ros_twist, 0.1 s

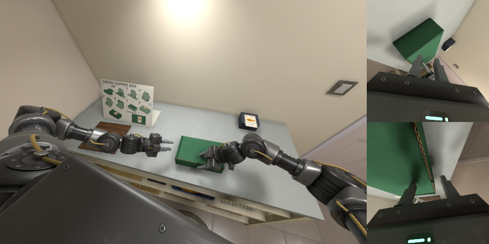R 422 67 945, -6 58 -81, -98 -21 -8, 62. L 415 248 991, 60 -60 -54, 66 -2 75, 30. Base. Camera 121 33 1574, 61 28 -74, 42 -91 0

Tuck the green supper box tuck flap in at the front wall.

right_twist: {linear: {x: 0.006, y: -0.015, z: 0.135}, angular: {x: 0.04, y: -0.04, z: -0.03}}
right_gripper: {position: 0.063}
left_twist: {linear: {x: 0.067, y: -0.067, z: -0.006}, angular: {x: 0.50, y: 0.45, z: -0.22}}
left_gripper: {position: 0.030}
cmd_vel: {linear: {x: 0.000, y: 0.000}, angular: {z: 0.00}}
